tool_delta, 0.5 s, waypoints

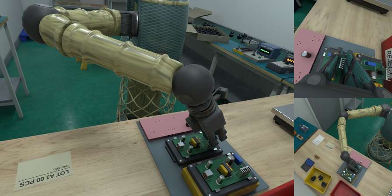R 241 364 376, 55 81 21, 36 0 -93, 14. Camera 441, 6 56 83, 99 -11 0

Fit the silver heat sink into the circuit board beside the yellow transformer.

R497500502500500500515
